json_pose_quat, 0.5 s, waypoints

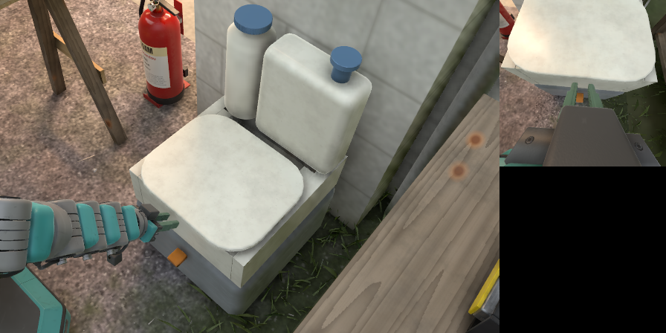R 536 177 446, 45 46 -77, 71 -70 0, 20. Camera 614 -363 1447, 10 56 -82, 99 -7 7
{"arm": {"position": [0.536, 0.177, 0.446], "rotation": [0.131, -0.868, -0.363, -0.314], "gripper": 0.020}}

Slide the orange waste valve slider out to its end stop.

{"arm": {"position": [0.532, 0.174, 0.287], "rotation": [0.125, -0.873, -0.365, -0.300], "gripper": 0.064}}
